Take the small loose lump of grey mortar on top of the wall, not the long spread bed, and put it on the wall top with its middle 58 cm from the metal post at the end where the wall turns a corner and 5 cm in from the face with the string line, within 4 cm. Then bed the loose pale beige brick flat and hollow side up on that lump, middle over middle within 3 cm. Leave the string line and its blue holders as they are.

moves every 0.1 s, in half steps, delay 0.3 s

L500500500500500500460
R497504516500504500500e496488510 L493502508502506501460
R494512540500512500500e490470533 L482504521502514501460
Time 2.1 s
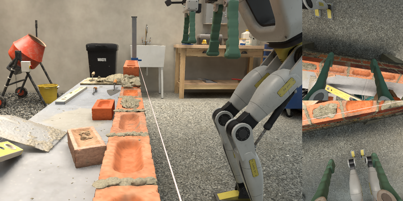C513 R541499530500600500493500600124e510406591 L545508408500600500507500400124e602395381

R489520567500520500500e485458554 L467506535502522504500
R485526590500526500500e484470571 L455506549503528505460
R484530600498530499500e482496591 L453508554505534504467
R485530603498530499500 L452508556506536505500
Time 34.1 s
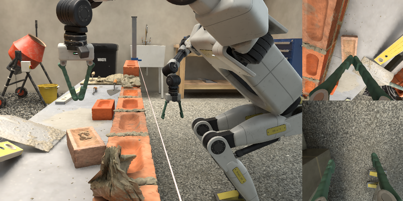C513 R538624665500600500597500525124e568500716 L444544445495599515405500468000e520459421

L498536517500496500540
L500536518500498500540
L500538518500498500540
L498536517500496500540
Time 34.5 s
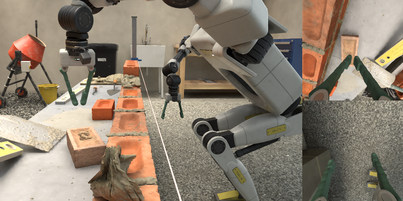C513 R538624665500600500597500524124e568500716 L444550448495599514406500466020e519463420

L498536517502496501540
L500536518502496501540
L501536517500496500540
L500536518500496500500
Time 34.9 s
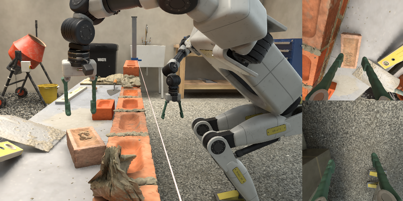C513 R538624665500600500597500525124e568500716 L444558452494599514407500464077e517467420

L500536518500496500500
L501538517500496500500
L498536517500496500500
L500538516
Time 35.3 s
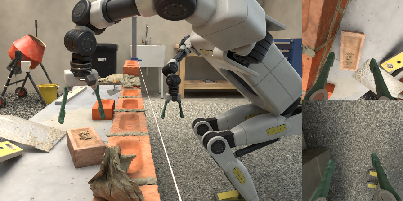C513 R538624665500600500597500524124e568500716 L444567456494599514408500461124e515471420

L498538514502498501500
L498542511e491530495
L498544509500498500500
L496546507
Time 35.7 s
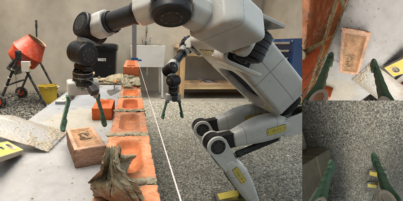C513 R538624665500600500597500525124e568500716 L444575459494599514409500459124e513475421

L496546507e490536502
L498544506e494542498
L499540504e494540498
L498534506e496536499
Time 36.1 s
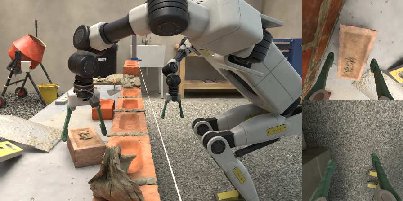C513 R538624665500600500597500524124e568500716 L443585461494599514409500458124e511482422

L498530506e498532499
L500518503
hold
hold
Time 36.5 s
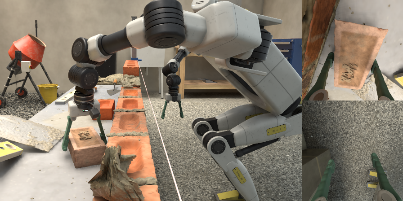C513 R539624665500600500597500524124e568500716 L443593463494599514409500458124e509491422

L500500500500500500460
L498500499500500500460
L500500500500500500460
hold
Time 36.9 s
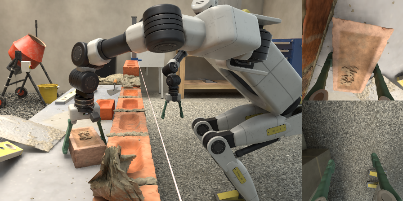C513 R538624665500600500597500524124e568500716 L443594463494599514409500458124e509491422

L500500500500500500460
L500500500500500500490
L500500500500500500490
L500500500500500500490
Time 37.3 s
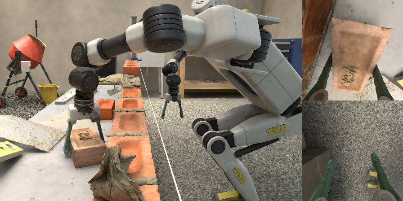C513 R538624665500600500597500524124e568500716 L443594463493599514409500458114e509491422

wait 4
L500496500
L500490500
L500482500
L500472500
L500460500
L497446503
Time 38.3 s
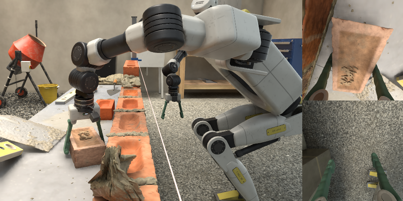C513 R538624665500600500597500524124e568500716 L443594463494599514409500458113e509491422

L495438503
L496420499
L497408492500502500500
L497398485
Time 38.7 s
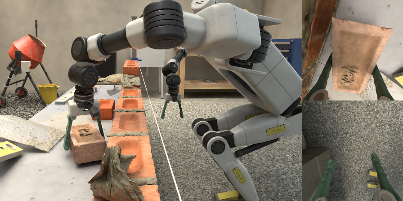C513 R538624665500600500597500524124e568500716 L443588463494599514409500458113e510487422

L501394469500504500500e518450492
L504390456502508501500e523450491
L506390450502508501500e527434497
L505390449499508502500e527426505
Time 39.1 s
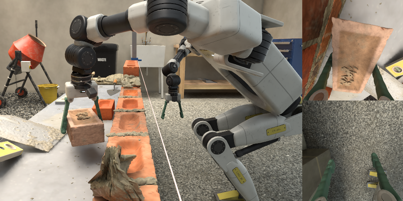C513 R538624665500600500597500525124e568500716 L442570459494599514408501460113e513477421

L506390447497508500500e526426512
L509392444499508502500e521440513
L511398435499508502500
L518408428499508502500
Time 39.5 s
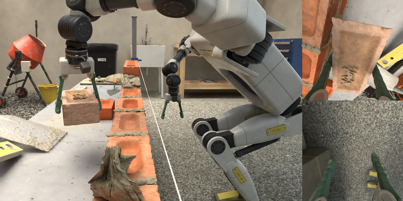C513 R538624665500600500597500524124e568500716 L443550448496599515406501467113e518464421

L523422419499508502500
L530436410497506500500
L536454404497506500500
L537466402497506500500e524478494
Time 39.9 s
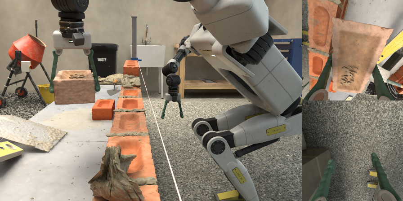C513 R538624665500600500597500524124e568500716 L446533432496599516403500474113e523455422

L541476401498506499500e525478495
L544482400498506499500e525476498
L542484399497506500500e521484497
L541484403497506500500e506488505
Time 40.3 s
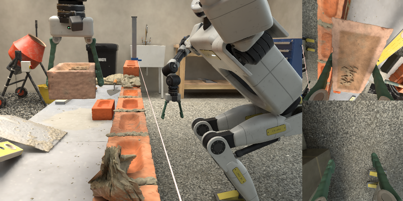C513 R538624665500600500597500524124e568500716 L454528411497599517402500480113e527451420

L537484418496504499500e496498507
L532484432496502499500
L527484441497504500500e510500495
L532486430497504500500e522490490
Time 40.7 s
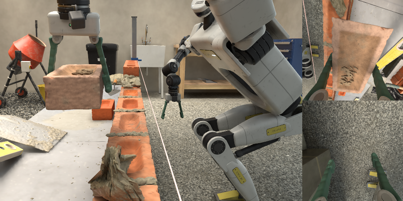C513 R538624665500600500597500524124e568500716 L463528390498599517401500485113e530450419

L538482414497506500500e514496491
L542482406497506500500
L540484411497504500500
L541488422497502500500
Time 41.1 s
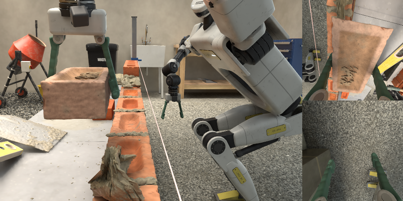C513 R538624665500600500597500524124e568500716 L469528374498599517401500490113e531450417

L542488436497502500500
L543488447
L541488456
L536488465
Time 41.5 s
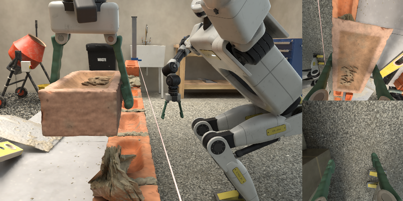C513 R538624665500600500597500524124e568500716 L478528356499599517400500493113e531456411

L528486474
L517484486
hold
hold
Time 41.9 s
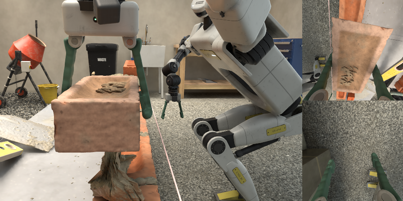C513 R538624665500600500597500524124e568500716 L485529348499599516400500493113e534459407

hold
hold
L503482503
L503478505
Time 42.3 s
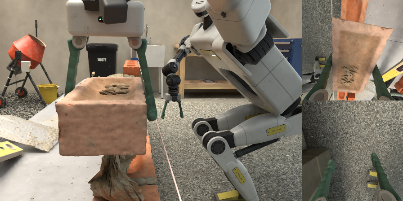C513 R538624665500600500597500524124e568500716 L486529347499599516400500493113e535459407

hold
hold
L503482503
hold
hold
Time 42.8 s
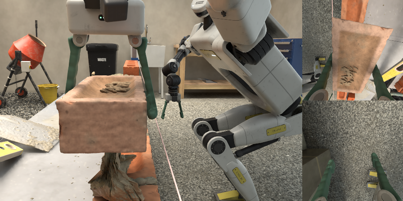C513 R538624665500600500597500524124e568500716 L486529347499599516400500493113e535458407

L503490503
L504506498
L505518497
L508522497
L513518501
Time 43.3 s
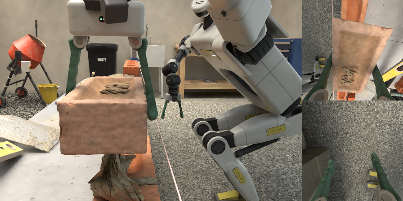C513 R538624665500600500597500524124e568500716 L486531347499599516400500493113e535458407

L519514503
L521516503
L517516504
L513518506
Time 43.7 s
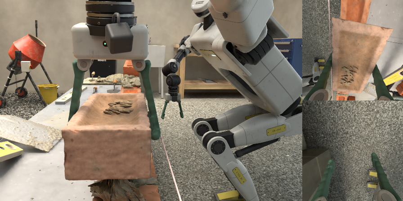C513 R538624665500600500597500524124e568500716 L488539346499599515400500493113e538459404

L506518505
L502518504
L500520503
L500518503
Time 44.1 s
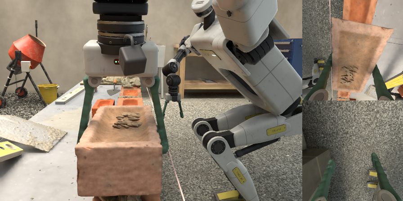C513 R538624665500600500597500524124e568500716 L491544347499599515400500492113e541459402

hold
hold
hold
hold
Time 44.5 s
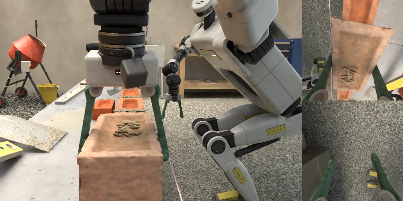C513 R539624665500600500597500524124e568500716 L491547347499599515400500492113e541460402

hold
L502504501
L502510501
L502514501
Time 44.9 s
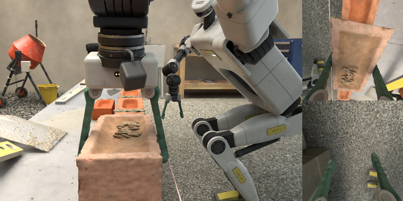C513 R538624665500600500597500524124e568500716 L491547347499599515400500493113e541460402

L500516503
L500520500
L500524500
L502526501
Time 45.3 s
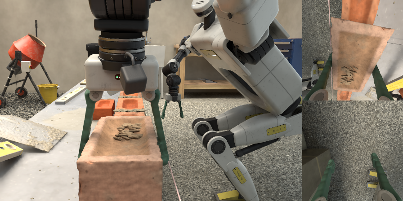C513 R539624665500600500597500524124e568500716 L491548347499599515400500493113e541461401

L503526500
L501528498
L501528498
L503530500
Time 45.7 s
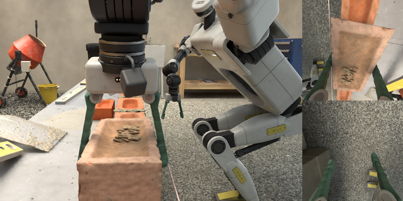C513 R539624665500600500597500524124e568500716 L491549347498599515400499493113e541461401

L503532500
L504532498
L504532498
L504532498
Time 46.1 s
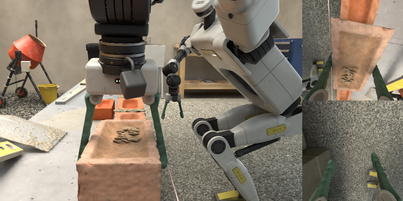C513 R539624665500600500597500524124e568500716 L491550347498599515400499493113e542461400

L504532498
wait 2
L504532498503500497511
L504522498
L504520498
L503512500
L504482498
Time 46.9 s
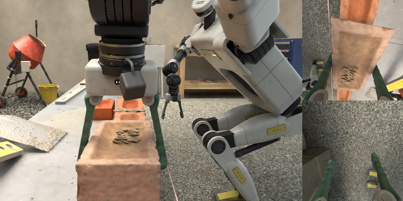C513 R539624665500600500597500524124e568500716 L491550347498599515400499493114e541462401

L502462494
L501452490
L502444489
L504432490
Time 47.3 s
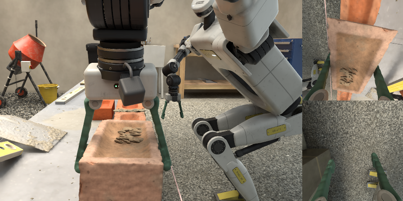C513 R539624665500600500597500524124e568500716 L491549347499599516400501493124e540461402

L504420490
L502420491
L501426493500500500500
L501444496
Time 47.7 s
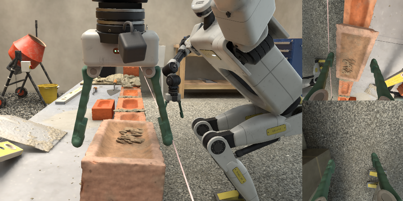C513 R538624665500600500597500524124e568500716 L491535345499599516400500493124e538458405

L500460497
L498480499
hold
hold
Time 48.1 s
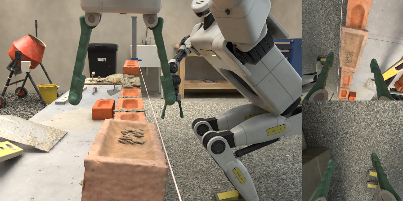C513 R538624665500600500597500524124e568500716 L491520343499599515400500493124e537457406

hold
hold
L501502498
L501504496
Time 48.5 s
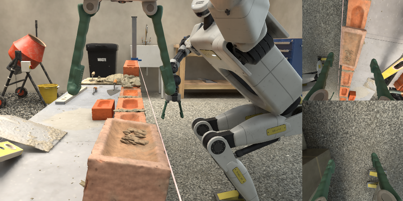C513 R538624665500600500597500524124e568500716 L491519343499599516400500493124e536457406

L498504496
hold
hold
hold
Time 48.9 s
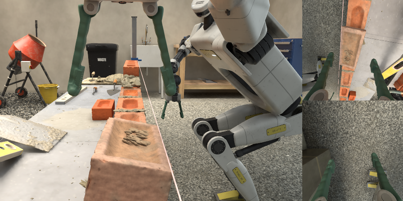C513 R539624665500600500597500524124e568500716 L491519343499599516400500493124e536458406

L509518502499500510500
L516536506500498518500
L522542511499500523500e586460471
L522544511496500523500e605480456
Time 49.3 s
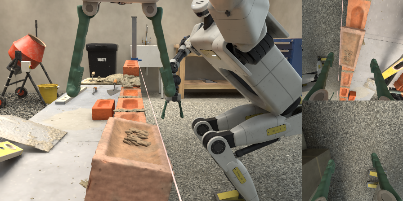C513 R538624665500600500597500525124e568500716 L492521343496599515400497493124e539456405

L515548513498500517500e599502453
L504552514499502510500e565518464
L494554510499500504500e534526474
L488554508e516528479
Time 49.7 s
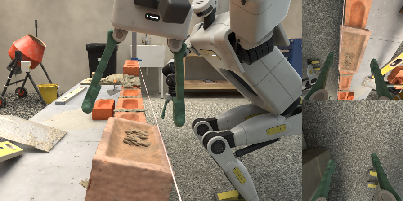C513 R539624665500600500597500524124e568500716 L496531345480597514402481492124e560451397

L489552506e506524484
L490548505
L490540505
L493534505
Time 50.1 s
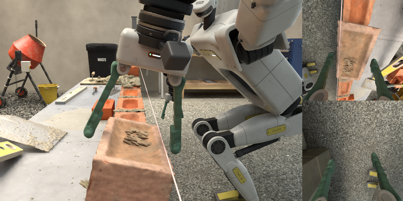C513 R538624665500600500597500525124e568500716 L494543347478597514402479493124e565457392

L495522503
L499510502
hold
L500500500
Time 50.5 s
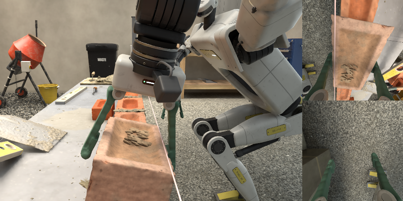C513 R538624665500600500597500524124e568500716 L492550348478597514402479493124e565460390

L500500500500500500460
L500500500500500500460
L500500500500500500460
L500500500500500500460
L498500499500500500460
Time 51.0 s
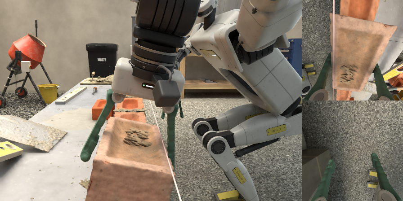C513 R538624665500600500597500524124e568500716 L492550348478597514403479493124e565460390

L498500499500500500490
L497500500500500500490
L498500499500500500490
hold
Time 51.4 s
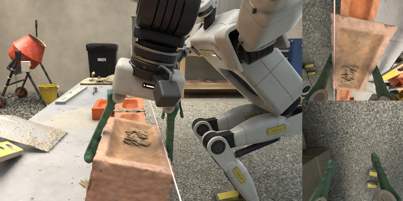C513 R539624665500600500597500524124e568500716 L492550348478597514402479493113e565460390

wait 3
L498490499500500494500
L497480497501500487500
L488478492501500480500
L481476489501500477500e385504551
L476478488499500480500
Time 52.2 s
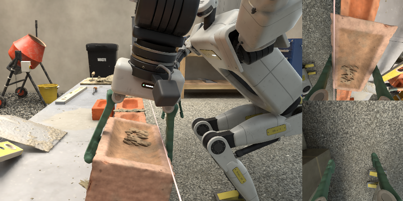C513 R538624665500600500597500524124e568500716 L492550348481597514402482492113e560460392

L478482492496502486500
L485492495497502492500
L490488496
L493490499
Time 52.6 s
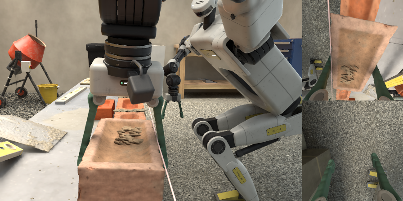C513 R538624665500600500597500525124e568500716 L490550346497599517400498491113e539464401

L493490499
hold
hold
hold
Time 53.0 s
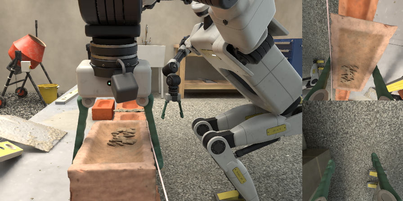C513 R539624665500600500597500524124e568500716 L489550346500599516400501492113e537466401

L496496499
L496500499
L496506499
L496512499
L496516499
L497522500
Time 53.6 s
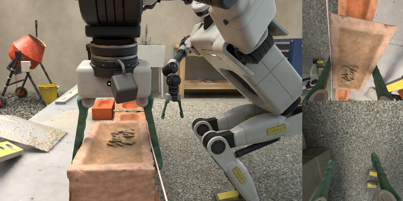C513 R539624665500600500597500524124e568500716 L489550346499599516400500492113e537466401

L497524500
L498526499
L498528499
L498530499
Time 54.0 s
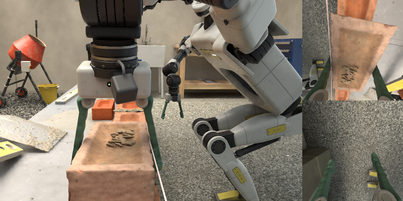C513 R539624665500600500597500524124e568500716 L488550346499599515400500492113e537466401

hold
L500530500
L500532500
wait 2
L500524500501502498511
L500510500
L500502500
